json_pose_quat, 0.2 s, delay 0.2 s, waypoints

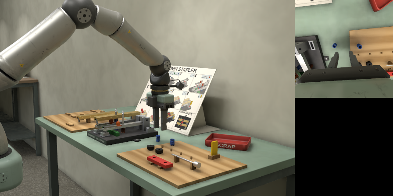R 631 -71 71, 0 -1 -100, 0 -100 1, 34. Base. Camera -118 -1070 373, 56 81 -16, 82 -57 0
{"arm": {"position": [0.631, -0.071, 0.071], "rotation": [0.003, 1.000, -0.002, 0.001], "gripper": 0.034}, "base": [0.000, 0.000, 0.000]}

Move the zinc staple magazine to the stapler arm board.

{"arm": {"position": [0.626, -0.024, 0.079], "rotation": [0.000, 1.000, 0.002, 0.000]}}
